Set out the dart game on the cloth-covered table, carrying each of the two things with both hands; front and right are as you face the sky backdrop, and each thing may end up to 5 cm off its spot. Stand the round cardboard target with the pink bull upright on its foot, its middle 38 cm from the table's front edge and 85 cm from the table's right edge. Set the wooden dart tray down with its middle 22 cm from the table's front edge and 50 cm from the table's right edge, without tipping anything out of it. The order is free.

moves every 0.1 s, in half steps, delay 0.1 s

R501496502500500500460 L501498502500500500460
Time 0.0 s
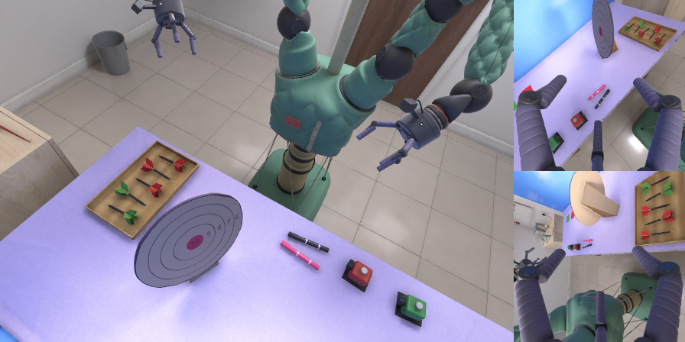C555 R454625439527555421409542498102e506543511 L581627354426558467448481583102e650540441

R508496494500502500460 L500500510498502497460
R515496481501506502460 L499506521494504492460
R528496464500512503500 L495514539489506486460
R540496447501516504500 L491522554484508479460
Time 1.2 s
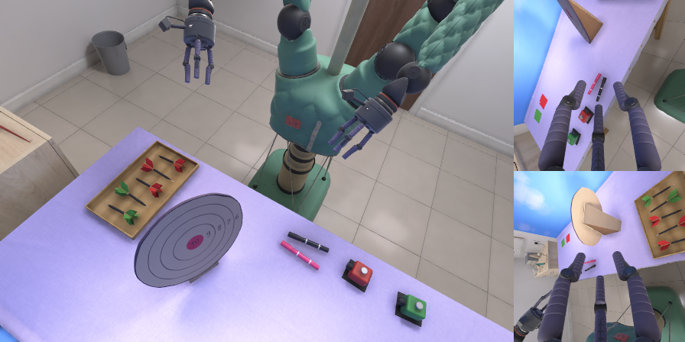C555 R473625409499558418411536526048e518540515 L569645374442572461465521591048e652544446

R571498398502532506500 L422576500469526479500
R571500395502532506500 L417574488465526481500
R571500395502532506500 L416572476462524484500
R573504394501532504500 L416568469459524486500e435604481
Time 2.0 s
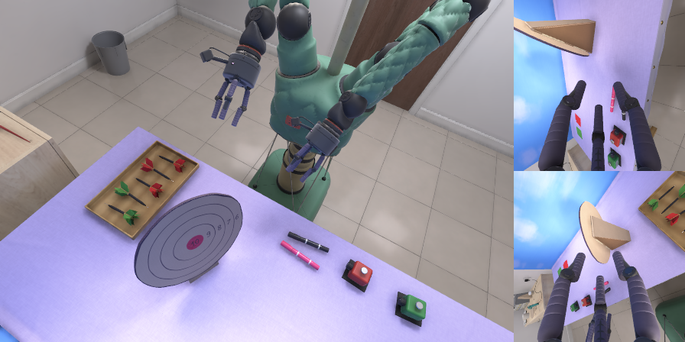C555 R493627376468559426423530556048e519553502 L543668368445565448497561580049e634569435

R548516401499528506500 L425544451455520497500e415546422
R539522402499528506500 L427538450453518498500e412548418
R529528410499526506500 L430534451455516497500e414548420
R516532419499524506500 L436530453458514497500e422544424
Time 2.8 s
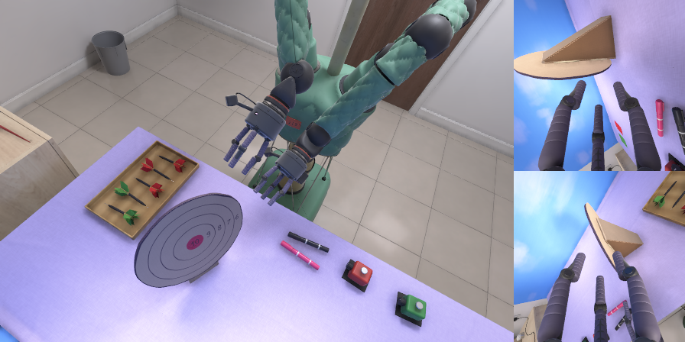C555 R500636348448557437438525574048e523563467 L523679353438543435511587547048e609582413

L490502490
hold
hold
hold
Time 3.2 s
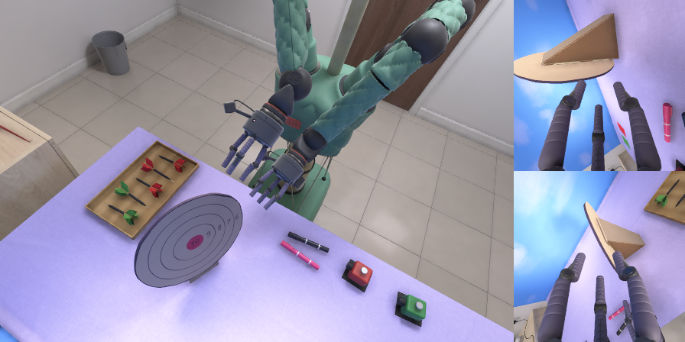C555 R500638346447557437439526575048e523565464 L521680351438542434511588546049e606583410

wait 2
R501494502 L501496504
L501494504
R502492503
hold
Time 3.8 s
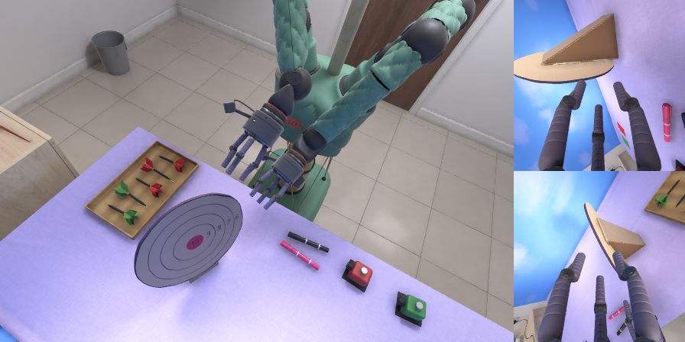C555 R500637346447557437439526575048e523565464 L520680351438542434511588546049e606583410

hold
R500496503 L501496502
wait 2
R495508494 L493500490
R488520484500502500500 L480502477500502500500
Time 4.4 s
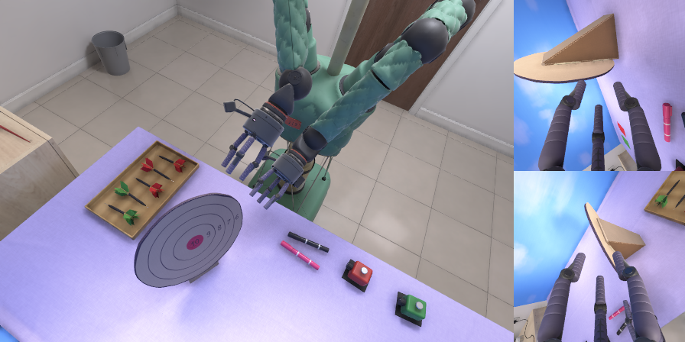C555 R499637346447557437439526575048e523565464 L521680351438542434511588546049e606583410

R479536469500504500500 L465506464500504500500
R471546459500506500500 L451506452500506500500
R466552456 L443508448
R465554454 L439508446
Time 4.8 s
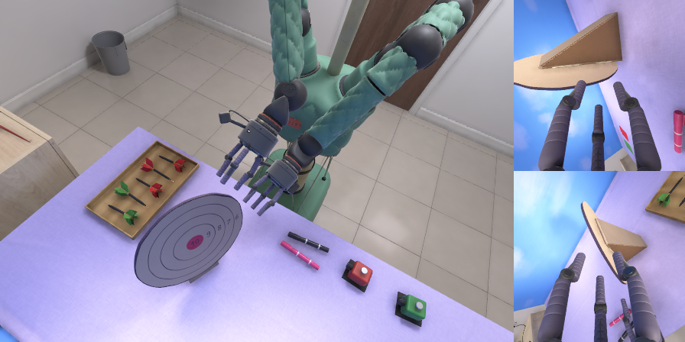C555 R496643341446557438440525576048e523569459 L515681345436542436512588546048e603586407

R466552458 L441506452
R471546462 L447506457
R475536471 L459504469
R483524478 L470500477
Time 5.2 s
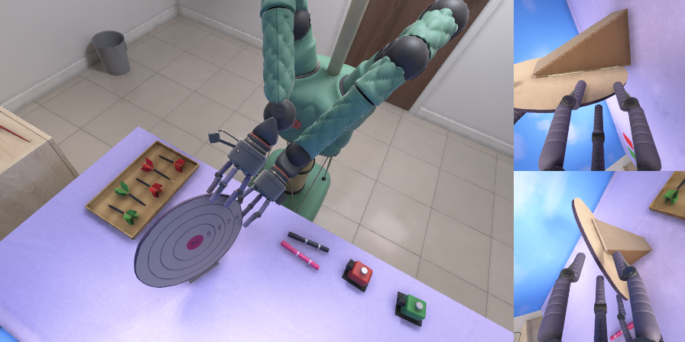C555 R491651334445557439441525576048e521575450 L506683337436543436513588546049e597590403

L483498488
hold
hold
hold
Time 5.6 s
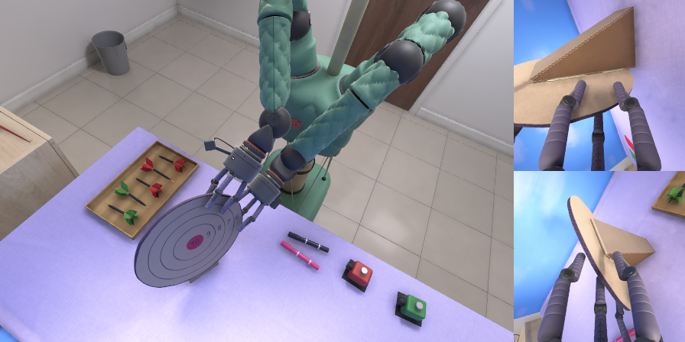C555 R489654332445557439441526576048e520578447 L503683335436543436513588546049e594592401

hold
R500498503500500500460 L501498502500500500460
hold
hold
hold
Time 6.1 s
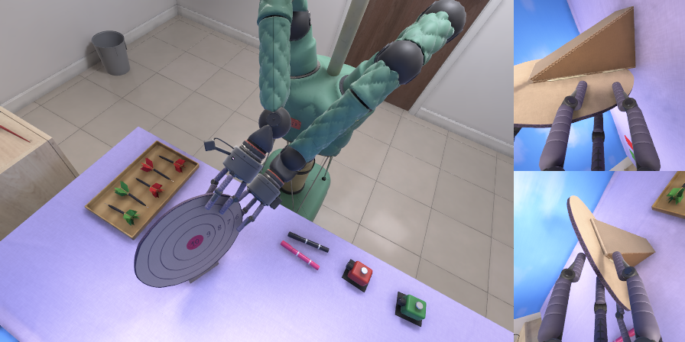C555 R489654332445557439441526576042e520578447 L503683335436543436513588546038e594592401

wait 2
R501496502
hold
R501490502 L501492502
R501482502 L501482502
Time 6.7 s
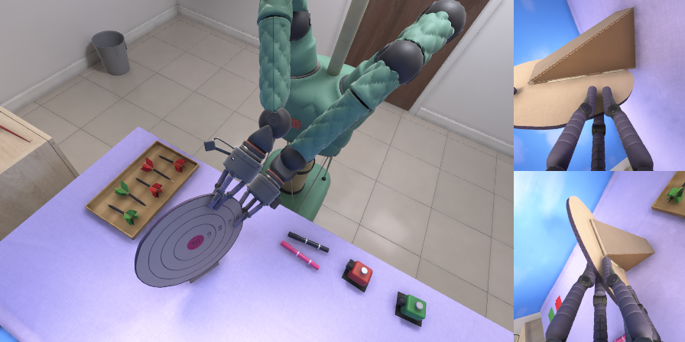C555 R489654332445557439441526576012e520578447 L503683335436543436513588546012e594592401

R501464502 L501466502
R500446503 L500446503
R500442503 L500444503
R500456503 L500458503
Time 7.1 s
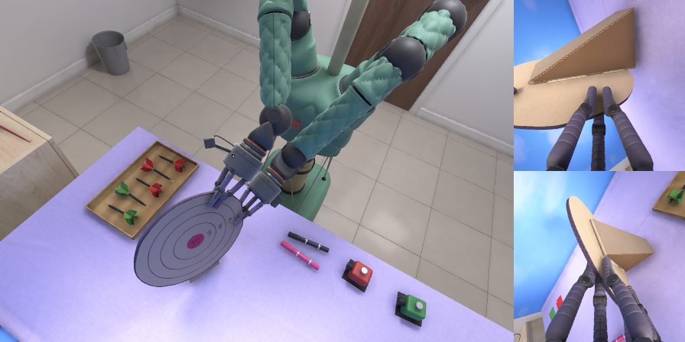C555 R489651332445557439441525576012e520576448 L503680335436543436513588546012e595590402

hold
R501490502
hold
hold
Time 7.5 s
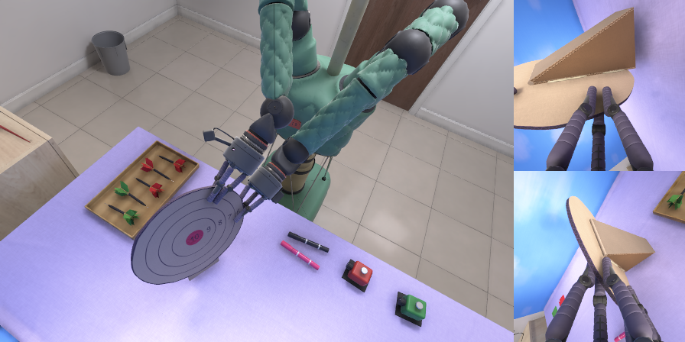C555 R489646332445557439441526576012e520574449 L503675335436543436513588546012e596587403

hold
hold
R509494496498498501500 L509496496500498500500
R520492487498496501500 L520494487500496500500
R535490476498492501500 L533492477500492500500
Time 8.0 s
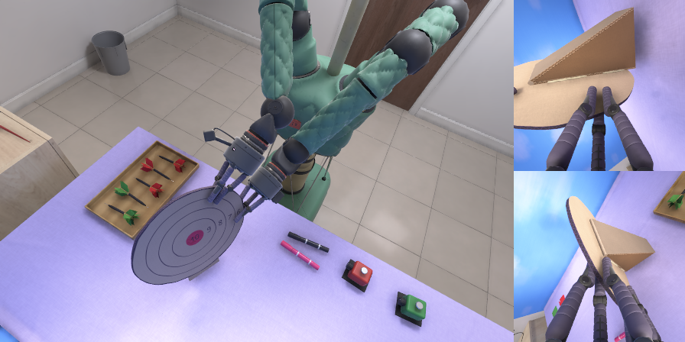C555 R489646332446557438440526576012e520574449 L503675335436542436513588546011e596587403

R546490465500490500500 L547492469500490500500
R560490454500486500500 L558490461500486500500
R570488444500482500500 L568490451500482500500
R581488435498480501500 L577490443500480500500
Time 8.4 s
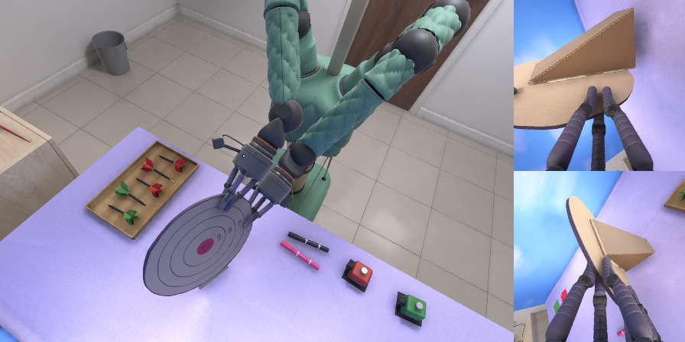C555 R496645326449557435436526573012e522574446 L510674329440543432510588546011e599586402

R586490432498478501500 L582490440500478500500
R591490428498478501500 L587492436500478500500
R591490425500476500500 L587492436500478500500
R591492425500476500500 L587494433500476500500
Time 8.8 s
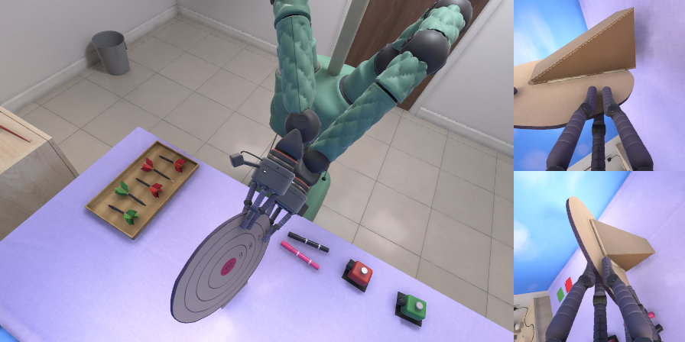C555 R510644314456557430429525565012e527576439 L523673320448542426504588547011e604585401

R590494426499476498500 L586494434500476500500
R590496426497476500500 L586496434499476498500
R590496426498478501500 L585498433499476498500
R589500425498478501500 L585500433500478500500
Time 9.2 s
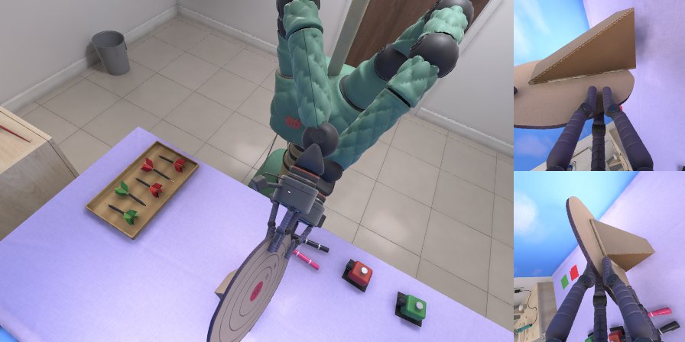C555 R524644302466557425421525556011e532579431 L536673309457542420499588547011e609585398

R589502425500478500500 L583504431500478500500
R589508425500476500500 L582508432500478500500
R585512427499476498500 L579514435500478500500
R577522436497480500500 L569522442500480500500
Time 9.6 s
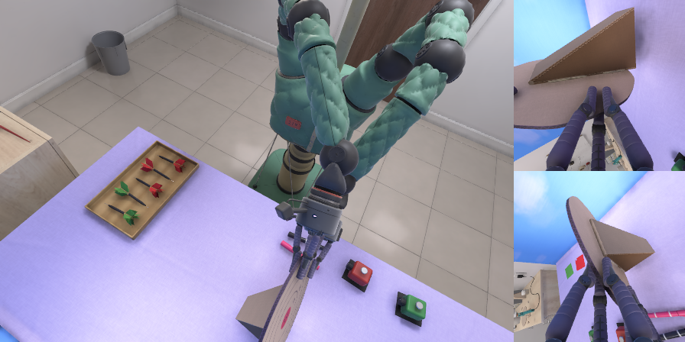C555 R538645290475557422415525546011e538585422 L549674298467542416493588547011e612586395

R563530447497482500500 L558530451500482500500
R545536463 L542536466
R530536477500492500500 L529538478499492498500
R516532491 L514532489
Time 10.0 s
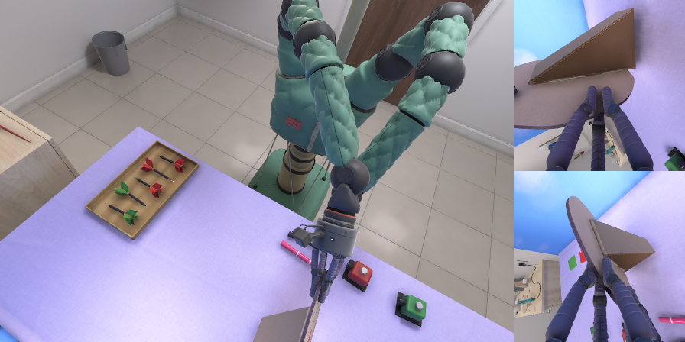C555 R548650281482557420411525538011e543593415 L558679290474542413489588546011e614591391

R506522498 L506524498
R501512502 L503512500500498500500
hold
hold
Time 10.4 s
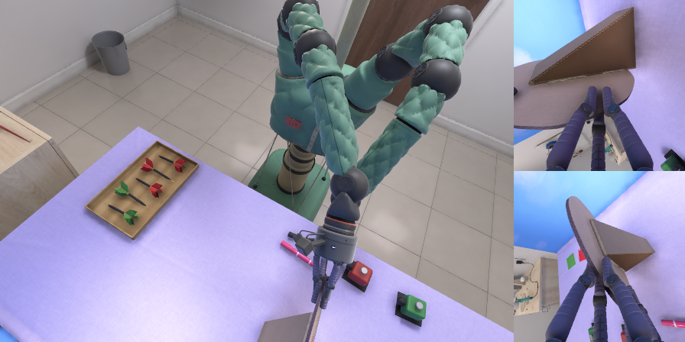C555 R549654279483557420411525537011e545597413 L560683289476542413488588546011e613594389

L500498503
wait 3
R499498506499500498525 L500498503502500499525
hold
hold
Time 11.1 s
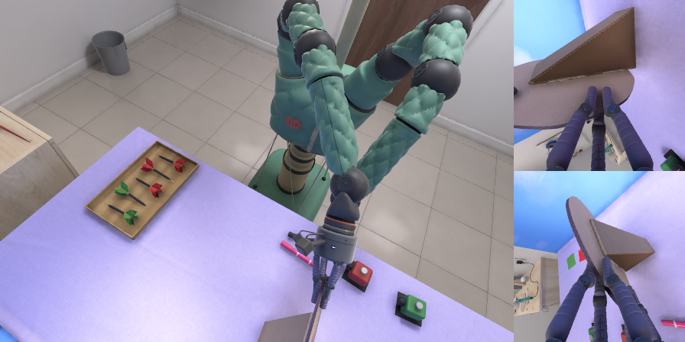C555 R549654280483557420411526537011e545597412 L559683289476542413488588546011e613594389

hold
hold
hold
hold
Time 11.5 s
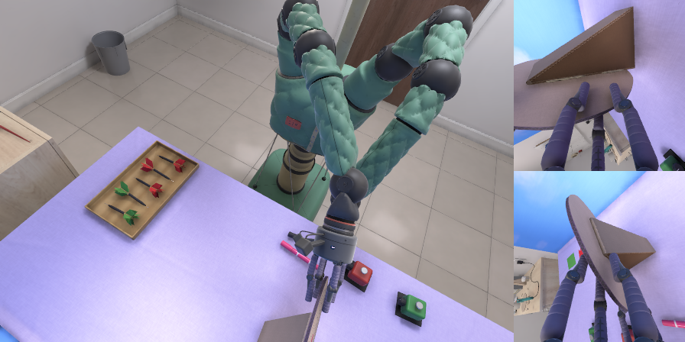C555 R549655280483557420411526537037e545597413 L560684289476543413489588546037e613594389

hold
R500496503 L500496503
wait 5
R498496507 L498494504
hold
hold
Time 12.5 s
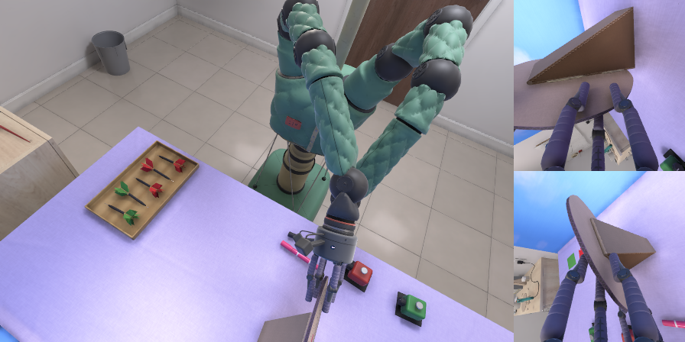C555 R549654280483557420411526537037e545597413 L560684289476543413489588546037e613594389

hold
hold
R502482519 L502496506
R502468536 L503496510
R502448559 L505494516
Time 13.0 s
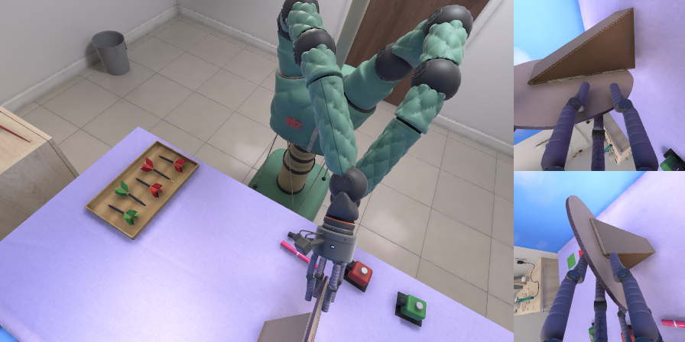C555 R549654280483557420411526537037e544597413 L559684289476543413489588546037e613594389

R497438578502502499500 L507492522
R474444598502504499500 L508492527
R448458610503508498500 L510492533
R423480617505510496500e446440587 L512492536e509492521
